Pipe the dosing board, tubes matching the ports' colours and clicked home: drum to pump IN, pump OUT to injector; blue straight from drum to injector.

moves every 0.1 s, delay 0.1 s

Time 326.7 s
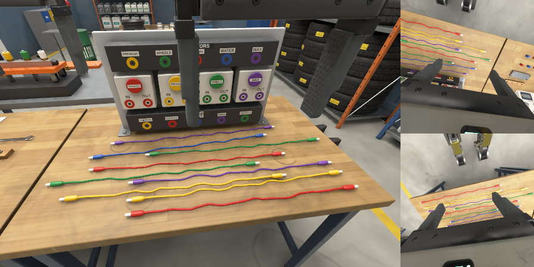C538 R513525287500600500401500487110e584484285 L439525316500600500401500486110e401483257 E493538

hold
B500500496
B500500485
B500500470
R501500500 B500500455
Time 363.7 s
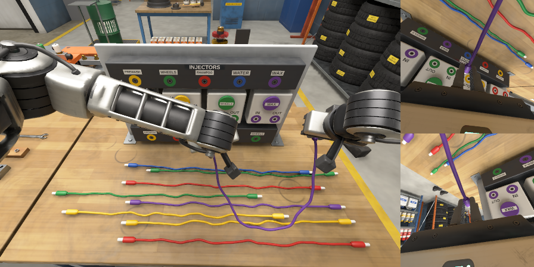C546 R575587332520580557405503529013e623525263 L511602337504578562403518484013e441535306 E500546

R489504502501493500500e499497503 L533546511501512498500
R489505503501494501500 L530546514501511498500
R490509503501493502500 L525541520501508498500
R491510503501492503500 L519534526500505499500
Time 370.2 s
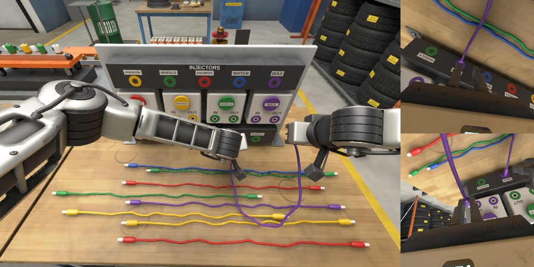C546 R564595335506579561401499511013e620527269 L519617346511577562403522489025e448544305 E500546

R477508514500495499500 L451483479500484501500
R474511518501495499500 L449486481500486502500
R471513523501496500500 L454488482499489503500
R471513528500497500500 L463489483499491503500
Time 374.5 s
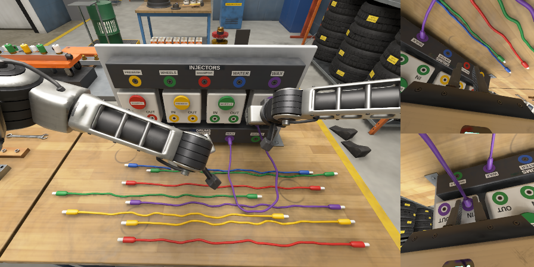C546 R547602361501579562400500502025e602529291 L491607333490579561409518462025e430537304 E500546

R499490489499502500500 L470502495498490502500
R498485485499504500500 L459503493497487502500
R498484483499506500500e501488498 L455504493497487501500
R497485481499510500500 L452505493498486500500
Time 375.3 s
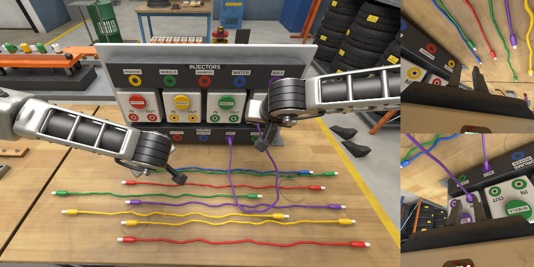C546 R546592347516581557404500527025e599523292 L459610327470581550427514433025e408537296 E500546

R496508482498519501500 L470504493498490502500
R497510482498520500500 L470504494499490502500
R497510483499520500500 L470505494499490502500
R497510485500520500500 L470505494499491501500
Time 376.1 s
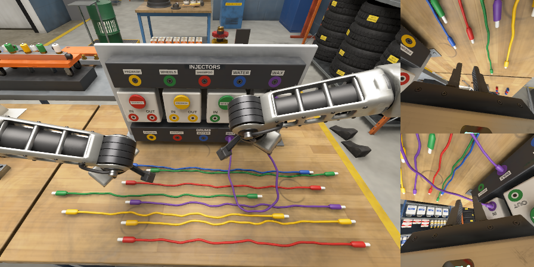C546 R543599334542582539432500574025e587530300 L434614322455581536447509415025e396537287 E500546

R497517483500520501500 L465507494498489500500
R498520481499520501500 L462508493498488500500
R498523479498519501500 L459509492497487500500
R498526478498519501500e488511503 L457510492497486499500
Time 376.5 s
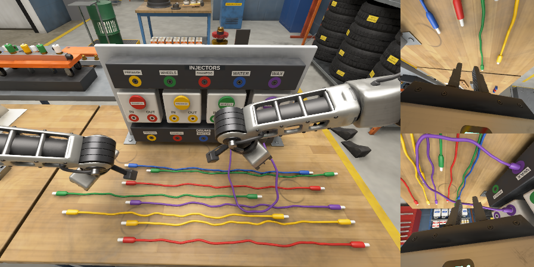C546 R542608325552582523460500591025e580539302 L417618319449582525464506407025e387537278 E500546

R498527479499519502500e490510502 L457511492497485499500
R498526481500518502500e493515500 L457512492497485499500
R498526482499517502500 L460512493497486499500
R499523485500514502500 L466511494498488499500
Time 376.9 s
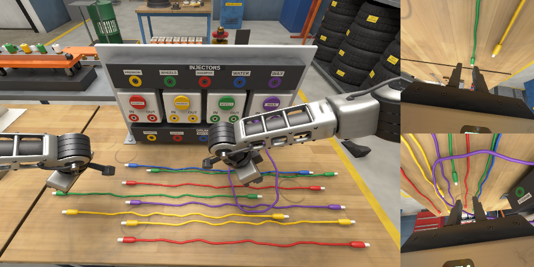C546 R541619316554584507486501599025e577545302 L398623316447584509485502401025e381537270 E500546

R499518489500511502500 L473509495499490499500
R499512493500507501500 L483506497499494500500
R499506496500504500500 L491503499500497500500
L497501500500499500500
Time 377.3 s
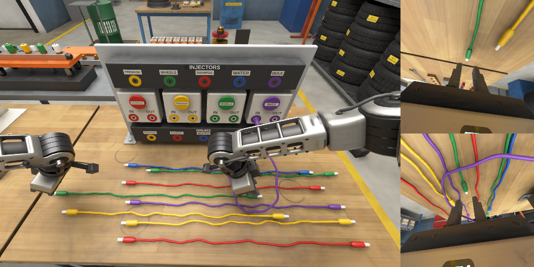C546 R541626312553585499501500600025e576549301 L388626314447585501498500400025e380538268 E500546

hold
R500500500
hold
R500502500 L500501500
R502510501 L501509501
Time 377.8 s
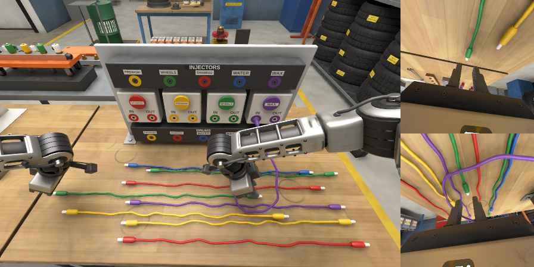C546 R541626312553585499501500600025e576549301 L388626314447585501498500400025e380538268 E500546

R503518501 L502518501
R502521501501500500500 L502521501
R501519500 L501519500
R501516500 L500516500
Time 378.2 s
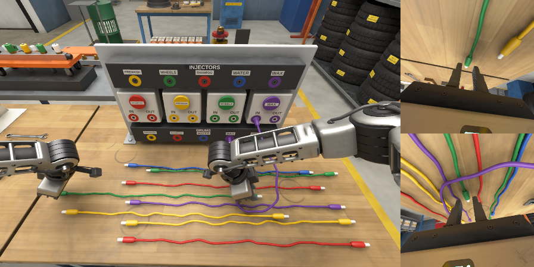C546 R542634312553585500501500600025e575553300 L388634314447585501498500400025e382541271 E500546

R501513500 L500513500
R500508500 L500508500
L500503500
hold
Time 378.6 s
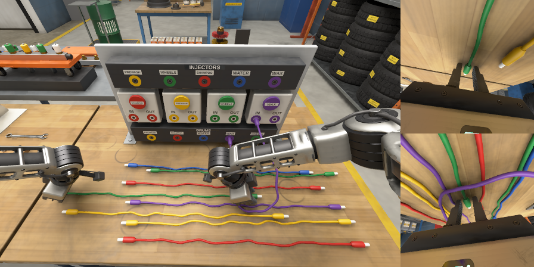C546 R542638312553585500501500600025e574555300 L388638314447585501498500400025e383543272 E500546

R499502500500500501475 L500501500500499499475
hold
L500501500500500500500
hold
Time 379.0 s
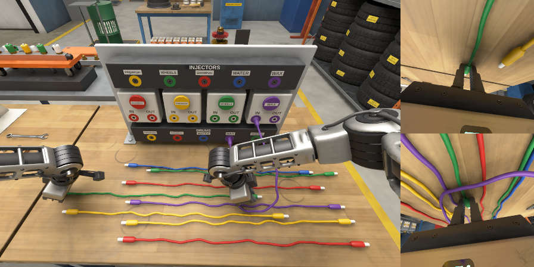C546 R542638312553585500501500600013e574555300 L388638314447585501499500400013e383543272 E500546

hold
hold
R499487503500499500500 L501487500500501500500
R497471504501497501500 L505473499500503500500e493485493
R494460504503492502500 L512464496500507500500
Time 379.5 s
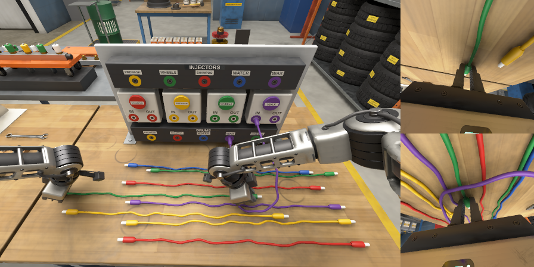C546 R541634312553585500500500600013e575552300 L389634314447585501498500400013e382540270 E500546

R494459502504488502500 L520464491498511500500
R496462494504486502500 L530466487498515499500
R500466485503486503500 L538469485497517499500
R503471481503486504500 L544471483497517499500
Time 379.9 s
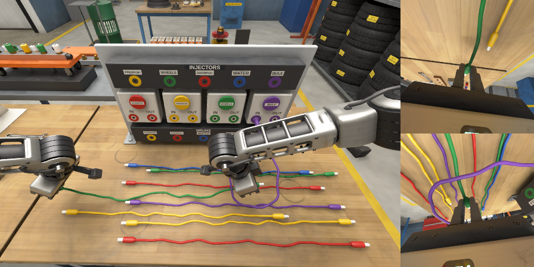C546 R539619312549586512485494599013e579544301 L397621310448585508483499402013e379536266 E500546

R507474484503486504500 L547473485497518498500
R511478492503485503500 L550477490497519498500e512493520
R513481501503484502500 L552480495497519499500e521494531
R516485509503483502500 L554483499498519500500e527495537
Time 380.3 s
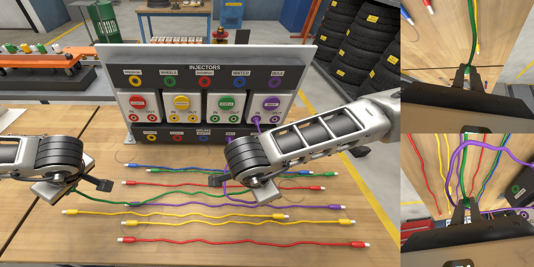C546 R542608306540588526464488593013e588536299 L417609305454587518457496410013e381533270 E500546

R517487514504482502500 L556485502499519500500
R519489518504482502500 L556487504499519500500
R520490522504482502500 L556488506499519500500
R521491526504481502500 L556490507499519500500
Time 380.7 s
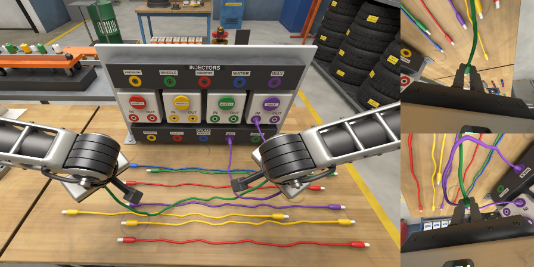C546 R550601313527587542440482578013e605528288 L443602305461587530431493428013e399531290 E500546

R521492527504481503500 L557491509499519500500
R520494528504482503500 L557491511500519500500
R519496528504482503500 L556491513500519500500
R516499528504482503500 L556492515501519500500
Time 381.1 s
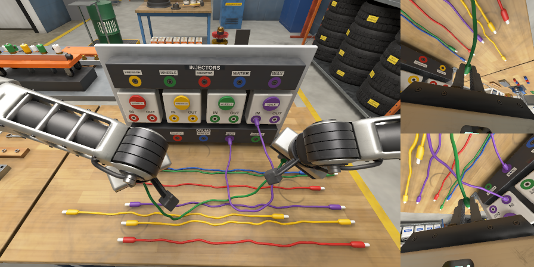C546 R559598324511585552422475557013e618526272 L467598309470587539414492450013e418530301 E500546

R513502528504482504500 L556494517501519499500
R508508528504482505500 L554496522502519498500
R503514527503483505500 L551498528503518497500
R494524525503486506500 L546502535503517495500
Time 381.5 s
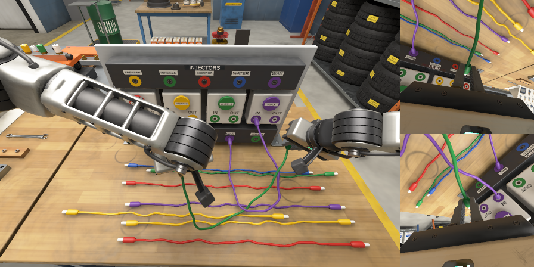C546 R564601336491582557412467534013e622528266 L491596318483586547403494476013e433529305 E500546

R486532523503487507500 L541506540503515494500
R481537519503488508500 L535509544503513495500
R480539516503488509500 L528510545503511496500
R482537512502489510500e489524514 L518511543502507499500
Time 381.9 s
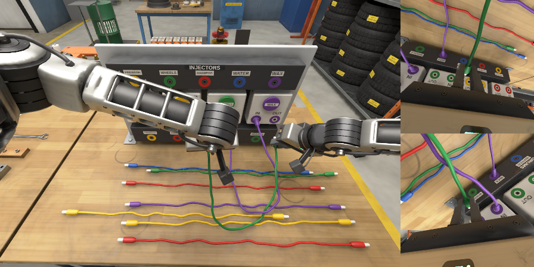C546 R558614346472577557411457515013e617535273 L508598335499585553400501497013e440531306 E500546

R485532511502490511500e488520514 L509510540500503501500
R489523513501493509500e485510518 L504508536
R493513516501495505500 L501504531
R497505515 L500502521
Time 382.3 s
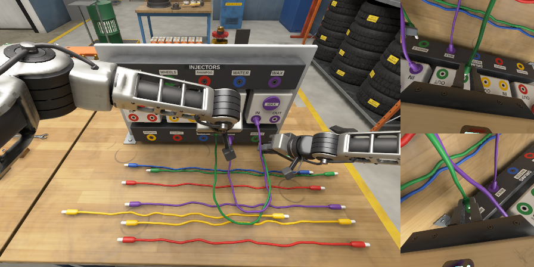C546 R553626351455571554417445503013e611539281 L512601351501585553400500501013e445534306 E500546

R499501510 L500501511
L500500504
R500500501 L499500501
hold
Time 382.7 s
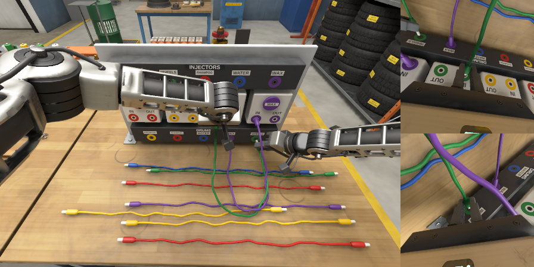C546 R552627355454571554417444501013e609538284 L512602355501585553400500501013e446534306 E500546

hold
R500500500
hold
R500500502500500501500 L500500501500501501500
R500500504 L500500504
R500500506 L500500506
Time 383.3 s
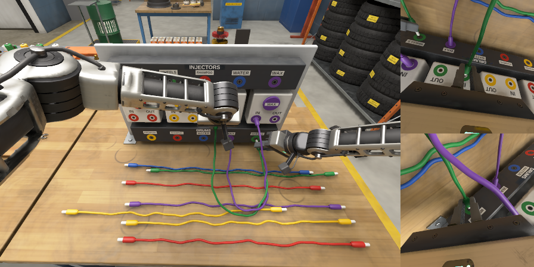C546 R552627355453570554417444501013e609538284 L512602356501585553400500502013e446534306 E500546

R500500507 L500501507
R499500508 L501500507
R500500510 L501500510
R500500510 L499500510
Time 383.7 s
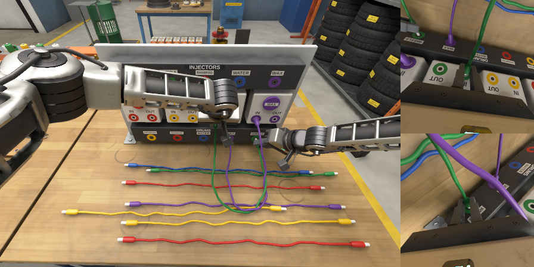C546 R552627359453570553417444501013e605535288 L512602359501585553400499502013e447535306 E500546

L499500508
hold
hold
hold
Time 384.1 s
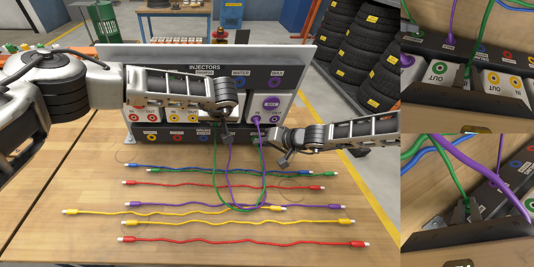C546 R552627360453571553417444502013e603535289 L512602360501585552400500502013e448535306 E500546

R501500513502500500500 L500500513502500500500
R501499520 L500499520503500500500
R500499523504502500500 L499499523505501500500
R501500525506503500500 L499499525507502499500
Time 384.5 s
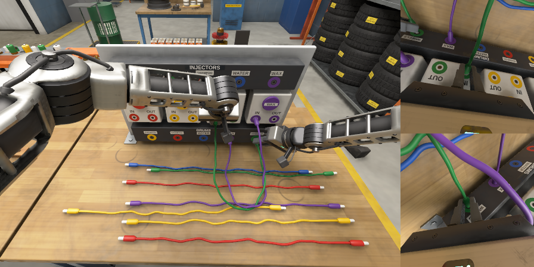C545 R553627362453570553417444500013e601535293 L513602363500585553400499502013e449536307 E500546

R502499525505500501500e496509502 L500499523505499499500
R502498523501498500500e488498509 L501498523503496499500
R502498524499501499500e488496509 L500498524501499499500
R501498522500505499500e495501504 L499497522501503499500
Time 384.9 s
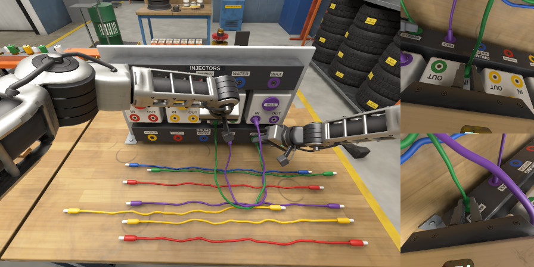C545 R553627363451572550417444500013e599533295 L513602364499586551400499501013e451536308 E500546

R500499511e509506493 L499499511503502499500
R500500499504503501500 L499500500505499499500
R500500497 L499500498
L499500498
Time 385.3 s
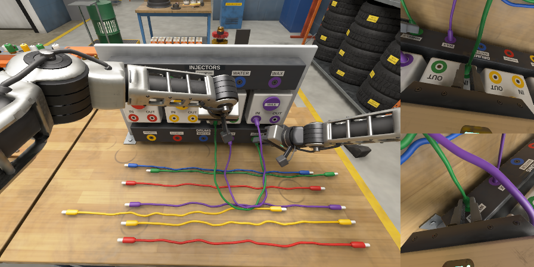C546 R552627361453570553418443501013e603536288 L512602361501585553400499502013e448535305 E500546

R500500498500500500500 L499499499
hold
hold
R500500498500500500512 L499499498500500500512
hold
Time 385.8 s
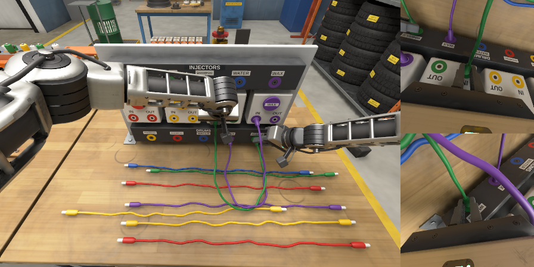C546 R552627361453570554418443501013e604536288 L512602361501585553400500502013e448535305 E500546

hold
R500500499
R501499498 L500499499
R504492489500502499500 L499491490500498500500
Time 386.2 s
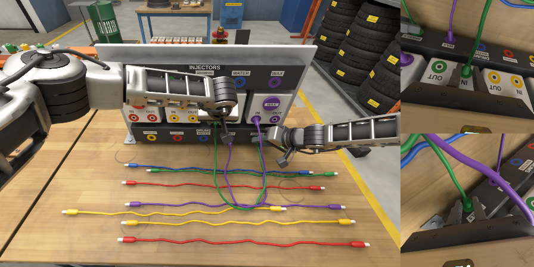C546 R552627360453570554418443501025e604536288 L512602361501585553400500502025e447535306 E500546

R507485480500505498500 L497482482500495500500
R507483478499509495500 L494479481501492501500
R506485481499513493500e522513472 L492483486501489501500
R509487486499515493500e517513476 L489490489500488501500
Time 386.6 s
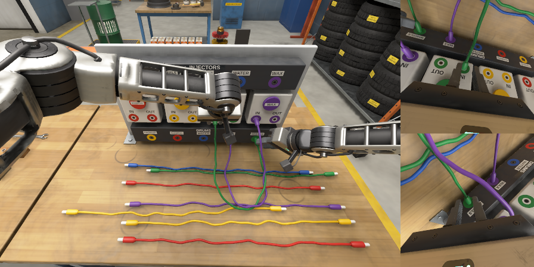C546 R555622354460572556416447508025e612536280 L511596355497584554400499496025e446531306 E500546

R516489488499516493500 L487494490500488501500
R522491489500517493500 L485498490501488501500
R526492489500517493500 L483502490502489501500
R529494490499517494500 L482505490502490501500
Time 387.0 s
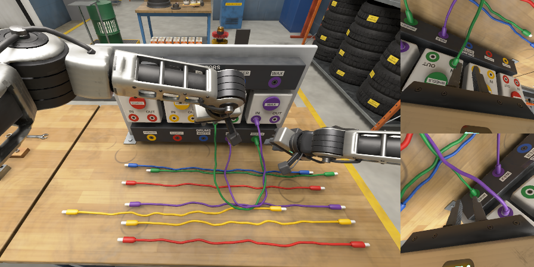C546 R562617347484576563415457531025e619540270 L505593350485584553403498476025e444529306 E500546

R530496490498518494500 L482506490501489501500
R531498491498518494500 L482508490500489501500
R531499492497518495500 L481509491500489501500
R532501492496518495500 L481509491501488501500
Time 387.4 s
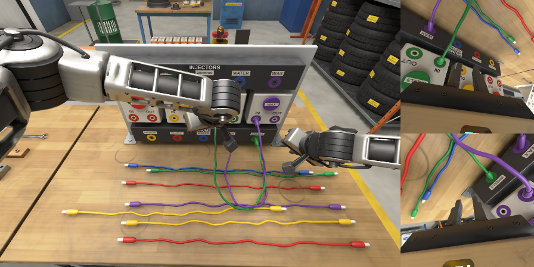C546 R575615343508578562423465553025e621540267 L497596346476583551408498461025e441530306 E500546

R532502492496518496500 L481509491501487501500
R531503493496517496500 L481509491500487501500
R531504493495517497500 L480509492500488501500
R529504494495518497500 L481510492500487500500
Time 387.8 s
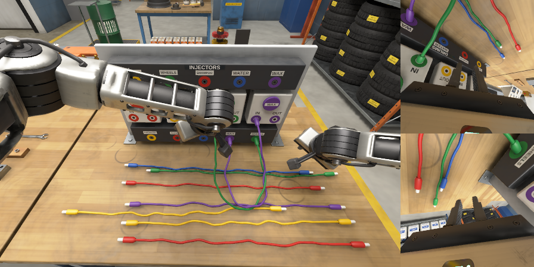C546 R589616340527580553438473573025e621540267 L489599342466582546417497444025e439532306 E500546

R529504494495518497500 L481510492500487500500
R527505494495518497500e496497508 L481511492500486500500
R525505495494518498500e495498509 L481512492500486500500
R521504496494518498500 L481512493500485499500
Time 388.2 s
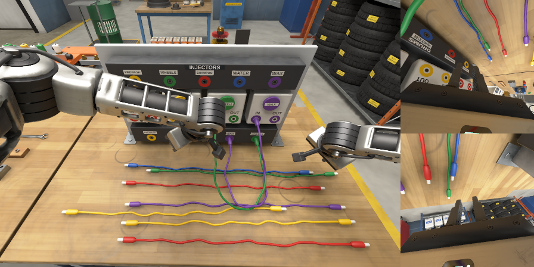C546 R601618338543582537459481589025e619539270 L480604338457582539430497429025e436536305 E500546

R518505496495517499500 L481513494500484499500
R515505497495517499500 L481515494499483498500
R511505497495516499500 L482516495500483498500
R508506497496513499500 L482518497500482498500
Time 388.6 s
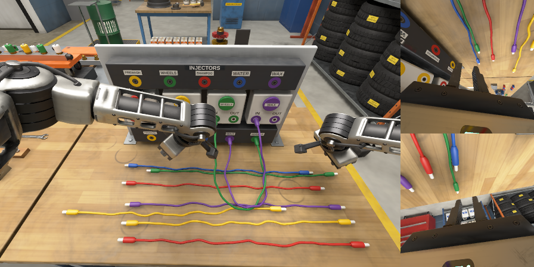C546 R608620336551584518483489598025e616541274 L472610336451583527449498414025e433540304 E500546

R507507497496510499500 L484519498500482498500
R506508497496507500500 L486518500500483498500
R505508497497505501500 L486518501500484499500
R504508497497504501500 L487518501500484499500
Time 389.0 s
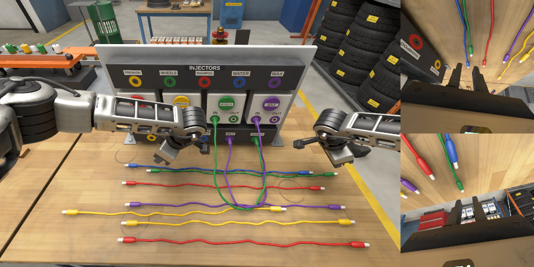C546 R611623335553584506497495600025e614543277 L466618335448584514472499404025e431546303 E500546

R504507497497503500500 L489518501500485499500
R504506497498502500500 L491515502500487499500
R503506497499502500500 L493511502500490500500
R502504498499501500500 L495507502500494500500
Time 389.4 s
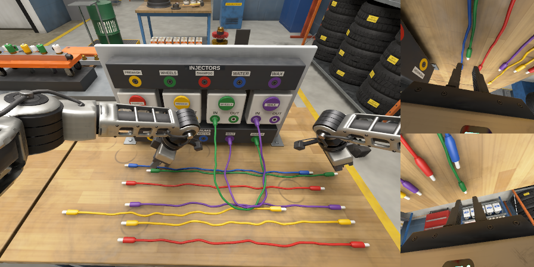C546 R613626334553585501501499600025e613544277 L461625336447585503493499400025e432550302 E500546

L497504501500497500500
L499502500
R500500500
hold
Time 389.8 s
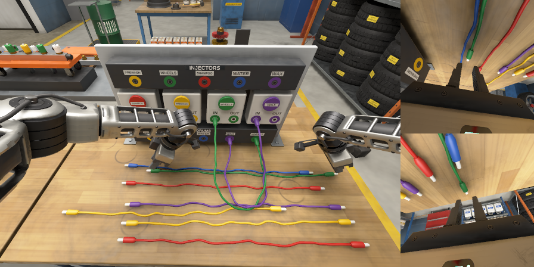C546 R613627333553585500502499600025e613545278 L460627336447585501498499400025e432551302 E500546

hold
R499506499500498501500 L488505497
R499512498499495501500 L475511493501499500500
R499514498499493500500 L468516491
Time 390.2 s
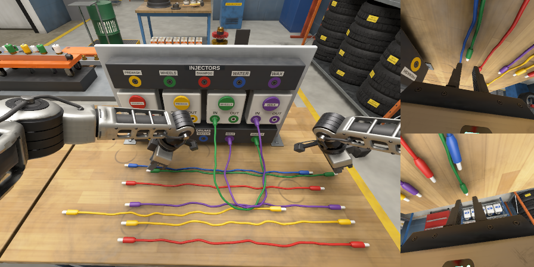C546 R613629333552585501498500600025e613545277 L455629334447585501498500400025e428552301 E500546

R499514498500494500500 L472517492
R500512499500496500500 L482519494
R500509500 L492519498
R500505500 L497512500
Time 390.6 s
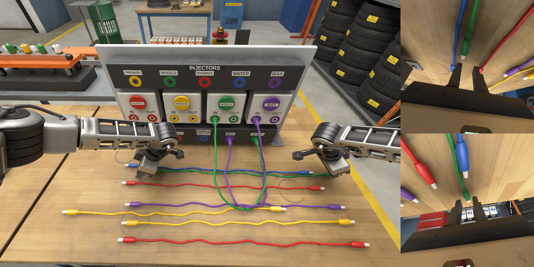C546 R613634332553585504492500600025e612547277 L447637332447585501498500400025e423555298 E500546

L500504501500500500516
R500501500 L501500507
R500503500 L501500513
L500500510
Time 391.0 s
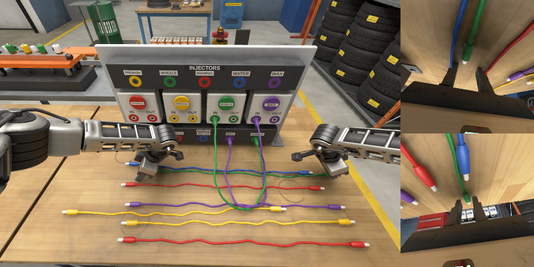C546 R613635332553585504492500600025e612548278 L447638334447585501498500400041e424555299 E500546

L501500504500500499483
R500501500 L504500500
R500502500 L508500500
R500503500 L513500500
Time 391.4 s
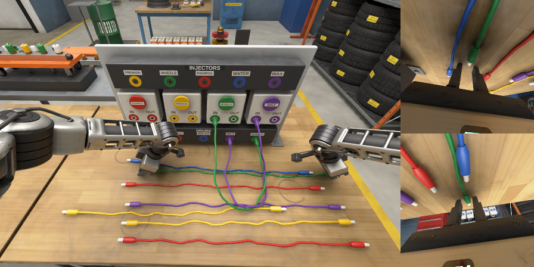C546 R613636332553585504492500600025e612548278 L448638336448585501498500400024e426555299 E500546

R500504500 L516500500
R500504500 L517501499
R500504500 L518501499
R500504500 L518501499
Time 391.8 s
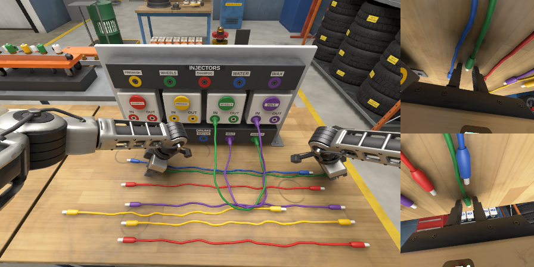C546 R613637332553585504492500600025e611549278 L455638336447585501499500400024e432557300 E500546

R500504500 L517501500
L511501500
hold
hold
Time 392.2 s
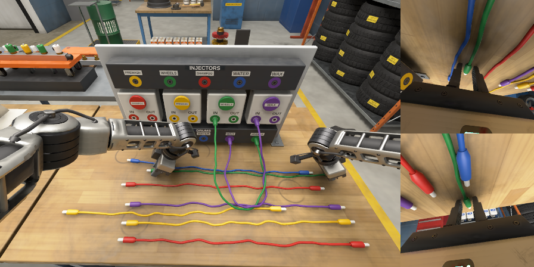C546 R613638333553585504492500600025e611549278 L459638336447585501498500400024e435557301 E500546

R500502500500500500475 L501501500500500500476
hold
hold
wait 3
R499487499500499501500 L499486500500501500500
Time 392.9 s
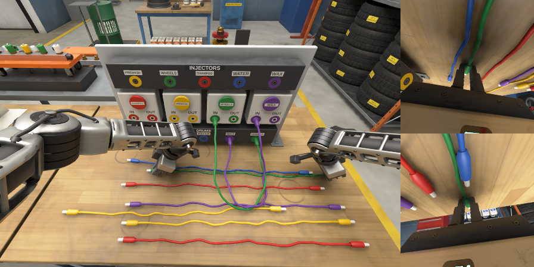C546 R613638332553585504492500600013e611549278 L460638336447585501498500400013e436557301 E500546

R497472496500497501500 L498471499501502500500
R494463488500494500500 L494461492501506499500
R489464478499491500500 L490461481500511499500
R484468469497490501500 L491464470500515498500
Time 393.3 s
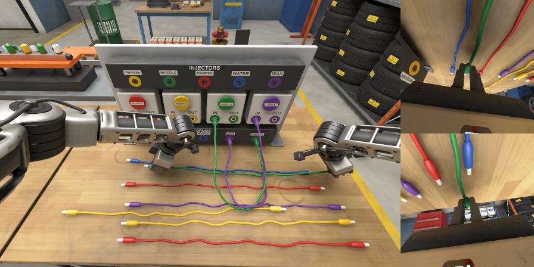C546 R611627329552585508486500599013e618542271 L458626333448585506491501400013e425548301 E500546

R480471462496490502500 L494468461499517498500
R476474459495490502500 L496471456499518498500
R473476461495490501500 L498471456499518499500
R470478468495488501500e504492492 L501470463498518499500
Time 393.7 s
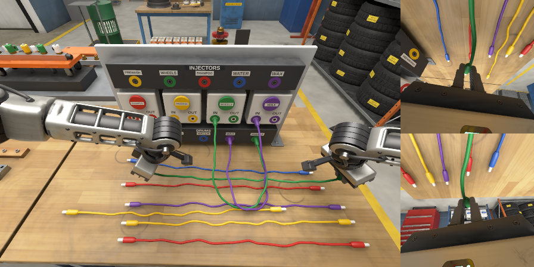C546 R601614313548587511470505595013e624538261 L456612317454587518467502406013e412540298 E500546

R466481476495487501500e500494503 L505469473498519499500e492477497
R462483485495485500500e494497514 L508468482498519500500e499468501
R459484491496484500500e489498523 L510467489499519500500e501469502
R456485498497483500500 L512466496499519500500
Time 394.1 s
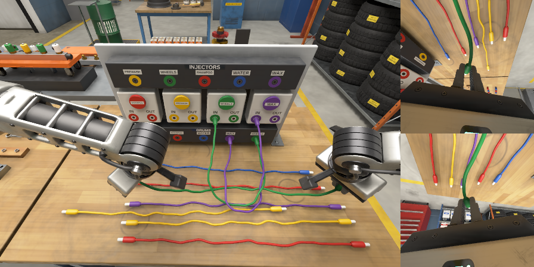C546 R586606304545588515452510587013e622535266 L458598306462588528442501419013e411528298 E500546

R454487503497482500500 L513465501499520500500
R453489508497481499500 L514465506499520501500
R453490511498481499500 L515465510500519501500
R454491514499481499500 L516467514500519500500
